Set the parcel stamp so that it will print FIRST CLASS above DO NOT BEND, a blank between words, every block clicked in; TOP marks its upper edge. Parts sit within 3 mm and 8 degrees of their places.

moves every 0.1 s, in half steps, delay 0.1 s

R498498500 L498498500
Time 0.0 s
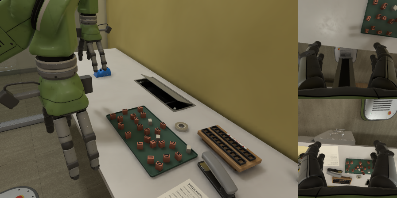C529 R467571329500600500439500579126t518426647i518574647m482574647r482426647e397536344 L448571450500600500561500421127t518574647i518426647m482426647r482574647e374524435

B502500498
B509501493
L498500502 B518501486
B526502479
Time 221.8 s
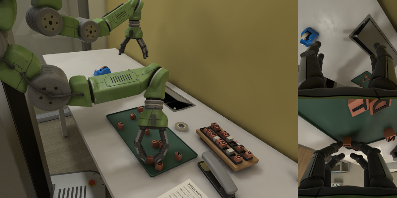C529 R510617369499584445600500499017t518483647i518515647m482514646r482486645e441561370 L484586537500600500595500470127t518574647i518426647m482426647r482574647e434547484

R498492500t500508498i500491498m500495499r500505499
R498482500m500498500
R498472498i500491497
R500462498t500506498i500490496
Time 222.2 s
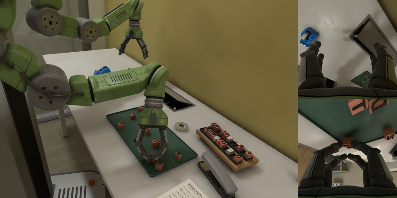C529 R510615369499584445600500499016t518484646i518515647m482507643r482492643e441561370 L484586537500600500595500470127t518574647i518426647m482426647r482574647e434547484

R510450499500498500500
R522444501500496500500
R544450501500494500500
R566464502500490500500
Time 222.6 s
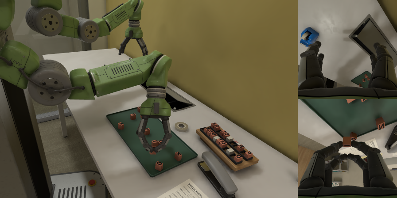C529 R513606369500584446600500501016t518484646i518515646m482507643r482493643e443557371 L484586537500600500595500470127t518574647i518426647m482426647r482574647e434547484

R594480504500486500500
R612492506498482500500
R626496508500478500500
R634498507500476498500
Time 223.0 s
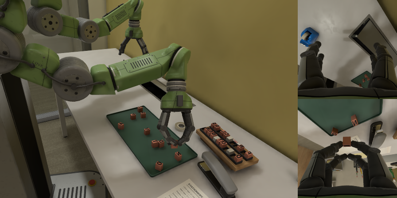C529 R531601370505584445599501510016t518484646i518515646m482507643r482493643e457557376 L484586537500600500595500470127t518574647i518426647m482426647r482574647e434547484

R636498507500476496500
R634498507500476496500
R630500508502478498500
R622502507502478498500
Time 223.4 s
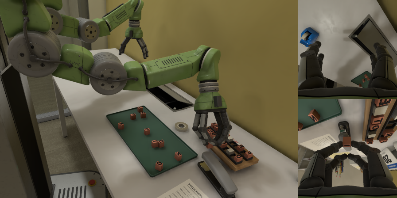C529 R560601372513584447597501526016t518484646i518515646m482507643r482493643e479553382 L484586537500600500595500470127t518574647i518426647m482426647r482574647e434547484

R604504507500480496500
R580506504500484496500e561474510 Le502498502
R552504502
R530500502502494498500
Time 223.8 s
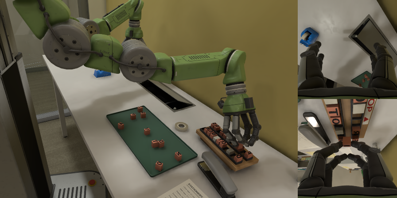C529 R583602374520584449593501537016t518484646i518515646m482507643r482493643e496544385 L485586537500600500595500469127t518574647i518426647m482426647r482574647e434546484

R514500502
R504504500500496498500
R498502500500498498500
hold
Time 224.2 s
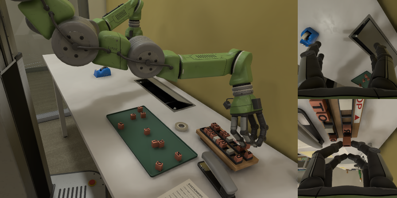C529 R588602375522584450592501540016t518484646i518515646m482507643r482493643e500542385 L484586537500600500595500470127t518574647i518426647m482426647r482574647e434546484

hold
R498500498
R500502498t500510496i500487495m500495498r500504498
R500510498t500519491i500474487m500483491r500517491
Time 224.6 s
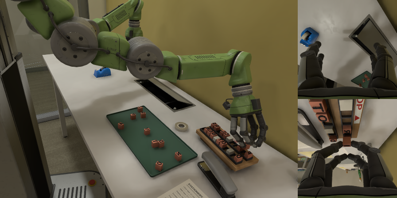C529 R587602375522584450591500540016t518484646i518515646m482507643r482493643e499543385 L484586537500600500595500470127t518574647i518426647m482426647r482574647e434546484

R500518498t500529484i500461476m500471480r500529481
R498522498t500529483i500459474m500470479r500530480
R498518500500498500500t500530483i500458473m500470479r500530480
R498512500
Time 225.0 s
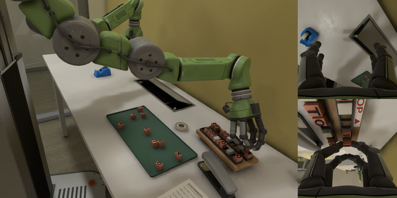C529 R588606375522584450591500540013t518486645i518515646m482505642r482495642e500543385 L484586537500600500595500470127t518574647i518426647m482426647r482574647e434546484

R498510500
R498508498
R498508498
R498508498
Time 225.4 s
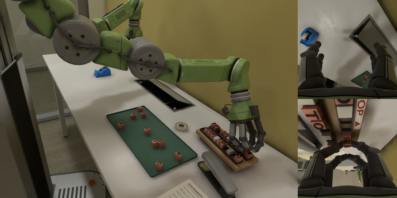C529 R588608375523584450591500541013t518486645i518515646m482505642r482495642e500543386 L484586537500600500595500470127t518574647i518426647m482426647r482574647e434546484

hold
hold
hold
hold
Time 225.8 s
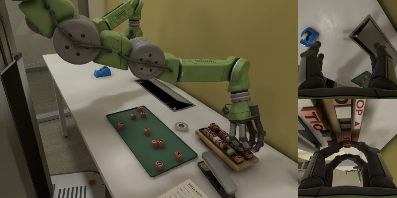C529 R588608375523584450591500541013t518486645i518515646m482505642r482495642e501543386 L484586537500600500595500470127t518574647i518426647m482426647r482574647e434546484

hold
R496498498
hold
hold
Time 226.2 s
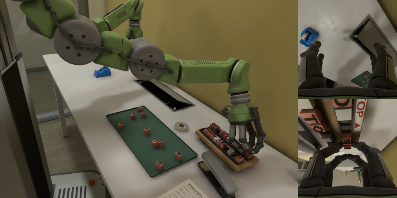C529 R588609375522584450591500541013t518486645i518515646m482505642r482495642e500543386 L485586537500600500595500470127t518574647i518426647m482426647r482574647e434546484

Rt500515493i500476489m500484491r500516491
Rt500499500i500499500m500499500r500501500
Ri500501500m500501500r500499500
Rt500499500i500501500m500501500r500499500
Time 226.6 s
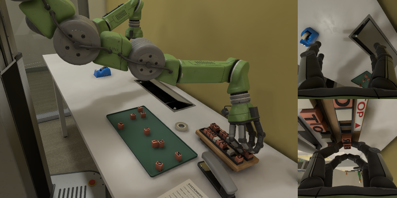C529 R588609375522584450591500541016t518484646i518516647m482506643r482494643e500543386 L484586537500600500595500470127t518574647i518426647m482426647r482574647e434546484

Rt500499499i500501499m500501499r500499499
R498496498t500498500i500502500m500502500r500498500
Rt500497500i500503500m500502500r500498500
R498494500t500498500m500502500r500498500
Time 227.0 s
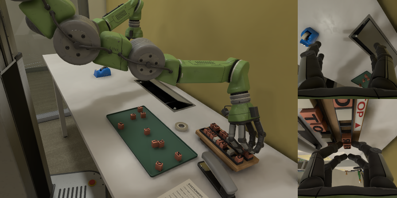C529 R588609375522584450591500541020t518482646i518518646m482508643r482492643e500543386 L484586537500600500595500470127t518574647i518426647m482426647r482574647e434546484

R498488500t500499500i500502500m500508502r500492502
R498482500t501501501i500497500m500505504r500495504
R496478500t501503501i500495500m500502504r500497504
R496478500i500495500m500499502
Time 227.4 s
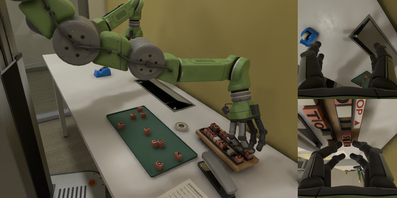C529 R588606375522584450591500541022t518481646i518519647m482514646r482486646e500543386 L484586537500600500595500470127t518574647i518426647m482426647r482574647e434546484

Rt500504500i500495500m500495500r500504500
Rt500505500i500495500m500494500r500506500
Rt500505500i500495500
Rt500505500i500495500m500495500r500505500
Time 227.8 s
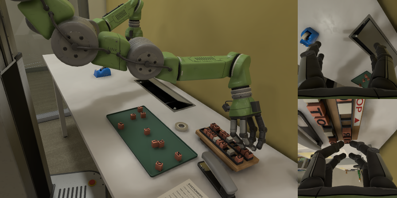C529 R588604375522584450591500541011t519486646i518513647m482510647r482490647e499543385 L484586537500600500595500470127t518574647i518426647m482426647r482574647e434546484

Rt500505500i500495500m500495500r500506500
Rt500505500i500495500
R498500500t500505500i500495499
R496510500t500503500i500498500m500497499r500503499
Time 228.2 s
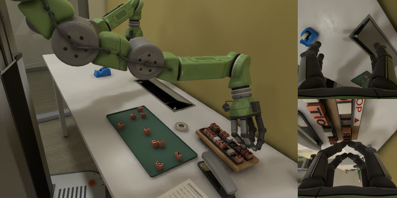C529 R588604375522584450591500541000t519492647i518507647m482507648r482493648e500543385 L484586537500600500595500470127t518574647i518426647m482426647r482574647e434546484

R494518497t500507496i500488494m500486493r500514493
R492524497t500511494i500483491m500481490r500519490
R491530495t500519489i500471482m500469481r500530481
R491530495t500528482i500460470m500458467r500541467
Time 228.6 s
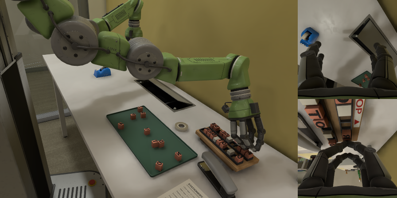C529 R588606375523584450591499541000t518494645i518505646m482505647r482495647e500543386 L484586537500600500595500470127t518574647i518426647m482426647r482574647e434546484

R493526495r500541467
R498504498
R504482499r500541468
R504478499
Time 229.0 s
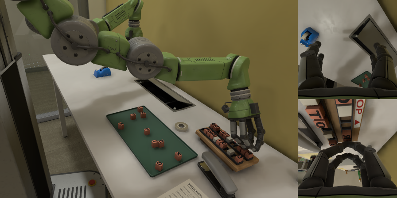C529 R588606375522584451591500541000t518496645i518505645m482505647r482495646e500543385 L484586537500600500595500469127t518574647i518426647m482426647r482574647e434546484

hold
hold
hold
hold
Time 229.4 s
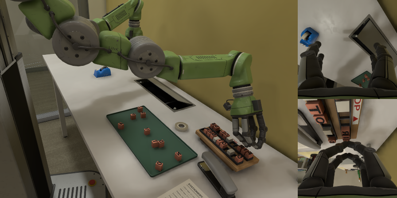C529 R588603375522584450591500541000t518496645i518505645m482505647r482495646e500542386 L484586537500600500595500470127t518574647i518426647m482426647r482574647e434546484

hold
hold
Rt500521487i500468478m500466476r500534476
Rt500514492i500476486m500474484r500526484
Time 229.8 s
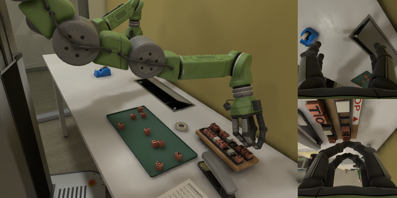C529 R588603375522584450591500541000t518495645i518505645m482505647r482495646e500542386 L485586537500600500595500470127t518574647i518426647m482426647r482574647e434546484

Rt500508496i500485493m500484491r500516491
R498500500t500500499i500496498m500494496r500506496
Rt500499500i500499500m500497498r500503498
R494500499500504500500t500498499i500501499m500499498r500501498
R484498498502510500500t500492500i500508501m500507500r500493500
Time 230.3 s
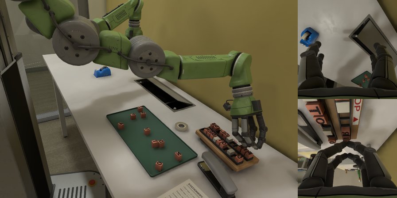C529 R588604375522584450591500541000t518492646i518505646m482506646r482494646e500542386 L484586537500600500595500470127t518574647i518426647m482426647r482574647e434546484

R468496498504522500500t500486500i500516501m500515500r500485500
R446498497506538501500t500486501i500517502m500517501r500483501
R424500497508556501500t500492501i500511501
R402500496510570501500m500506500r500494500
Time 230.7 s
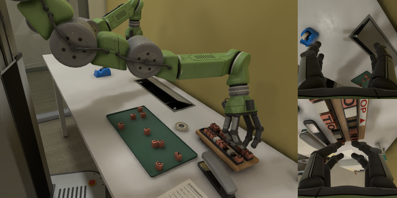C529 R580603375512585449598499521026t518478646i518520647m482520647r482480646e499542386 L484586537500600500595500470127t518574647i518426647m482426647r482574647e434546484

R386500496512582501500i500501500m500501500r500499500
R377500497512588499500t500501500m500499500r500501500
R375504499512590498500e451496472
R379510499512588498500i500499500m500499500r500501500
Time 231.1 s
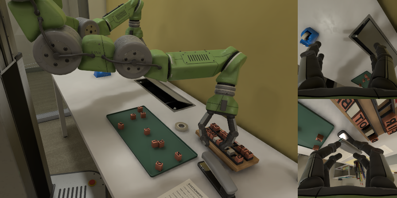C529 R556604375485590459593499464029t518477646i518523647m482523647r482477647e492541382 L484586537500600500595500470127t518574647i518426647m482426647r482574647e434546484

R391518501510578497500t500501500m500499500r500501500
R407530501506566497500
R433532502504550497500m500499500r500501500
R456530501504532499500i500499499m500499500r500501500
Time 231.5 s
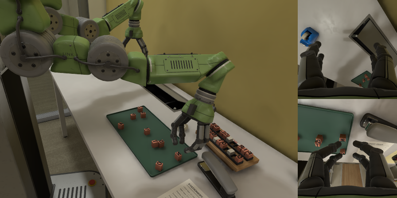C529 R534608375472593476562499422027t518478646i518522647m482522647r482478647e478541376 L484586537500600500595500470127t518574647i518426647m482426647r482574647e434546484

R476518499502516500500
R490508499
R496502500500502500500
hold
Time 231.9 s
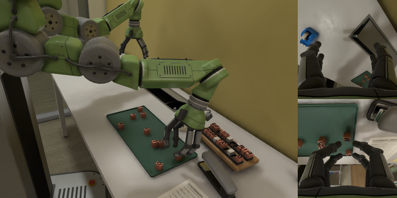C529 R530612375470593481554500416026t518479646i518521646m482521647r482479647e474542374 L484586537500600500595500470127t518574647i518426647m482426647r482574647e434546484

hold
R500510500495500509500
R502522500490500519500e549500514
R504524500490500515500
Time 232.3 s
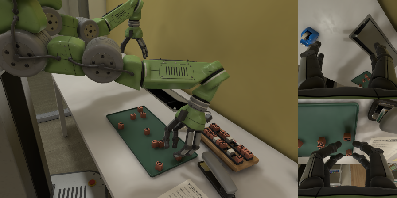C529 R530613375465591478553500415026t518479646i518521646m482521647r482479647e475542375 L484586537500600500595500470127t518574647i518426647m482426647r482574647e434546484

R502520500t500502500i500498500m500497500r500503500
R498510500500500500500t500505500i500496500m500495500r500505500e504514500 Le502496500
R496504500500500500500m500495500
R496500498t500505500i500496500m500495500r500505500
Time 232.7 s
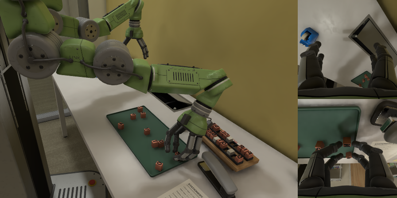C529 R531617376461589475553500415021t518482646i518518646m482518647r482482647e481544377 L485586537500600500595500469127t518574647i518426647m482426647r482574647e434546484

Rt500501500i500499500m500498500r500501500
Rt500504499i500494498m500494498r500506498
Rt500506497i500490496m500491496r500509496
hold
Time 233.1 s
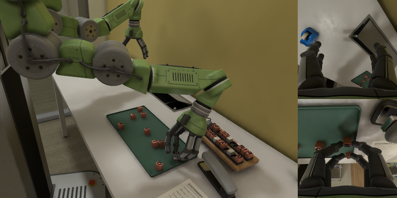C529 R530617375461589475553500415017t518484647i518517646m482513646r482487646e481544377 L484586537500600500595500470127t518574647i518426647m482426647r482574647e434546484

Rt500507498i500490497m500494498r500506498
R496498500
Rt500507498
R498498500
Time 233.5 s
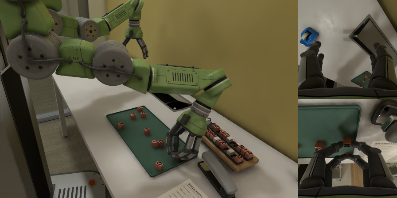C529 R530617375461589475553500415016t518484646i518516646m482507643r482493643e481544377 L484586537500600500595500470127t518574647i518426647m482426647r482574647e434546483

hold
hold
R498490500
R498482500
R498472498
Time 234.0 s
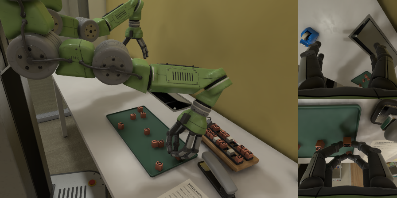C529 R530616376461589475553500415016t518484646i518516646m482507644r482493643e481544377 L484586537500600500595500470127t518574647i518426647m482426647r482574647e434546484

R498462498
R504450499500494500500
R514446500500484500500
R530452500500468500500
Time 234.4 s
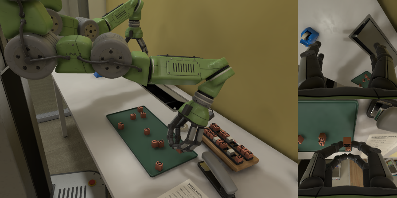C529 R531607375462589474556500417016t518484646i518516646m482507644r482493643e480539377 L484586537500600500595500470127t518574647i518426647m482426647r482574647e434546484

R544464499500454502500
R563480500500436502500
R577490499500422500500
R585496500500414498500
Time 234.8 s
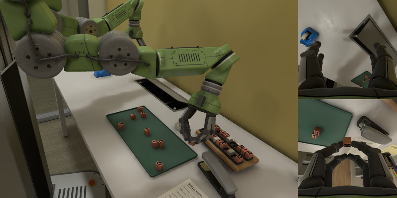C529 R543601375473589462583501444016t518484646i518516646m482507644r482493643e484539380 L484586537500600500595500470127t518574647i518426647m482426647r482574647e434546484

R588498503500412498500
R586500503500412498500
R582502502500416498500
R570504503500426498500
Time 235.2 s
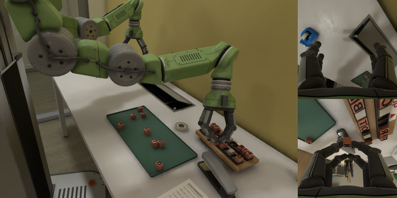C529 R562601376501589454600501503016t518484646i518516646m482507644r482493643e487547383 L484586537500600500595500470127t518574647i518426647m482426647r482574647e434546483

R558506501500440498500
R538504501500460498500
R522502501500476496500
R508502499
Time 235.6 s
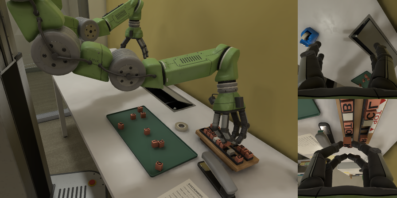C529 R574602377518589457592501540016t518484646i518516646m482507644r482493643e488551383 L484586537500600500595500470127t518574647i518426647m482426647r482574647e434546483

R500504498500496498500
hold
hold
hold
R500510500t500514494i500480492m500489495r500511495
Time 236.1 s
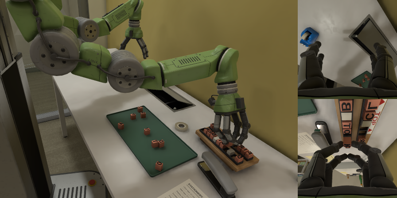C529 R574602377520588458590500543016t518484646i518516646m482507644r482493643e487552382 L484586537500600500595500470127t518574647i518426647m482426647r482574647e434546483

R500520500500498500500t500524487i500467482m500476485r500524485
R498522500t500530482i500460474m500469478r500531478
R498518500t500529483r500530479
R498514500t500529484i500459474m500470479
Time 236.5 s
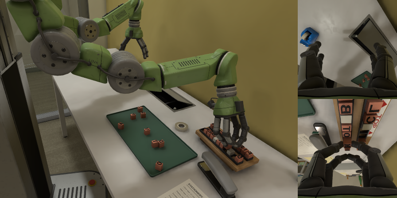C529 R575606377520588458590500544013t518486646i518515646m482505642r482495642e487553382 L484586537500600500595500470127t518574647i518426647m482426647r482574647e434546483

R498510500r500530480
R498508498
R498508500
hold
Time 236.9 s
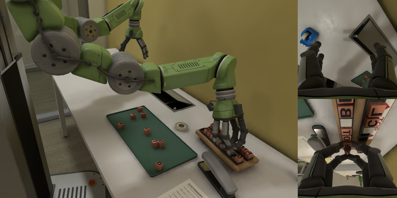C529 R575608377520588458590500544013t518486645i518515646m482505642r482495642e487553382 L484586537500600500595500470127t518574647i518426647m482426647r482574647e434546483

hold
R498508498
hold
R498506498
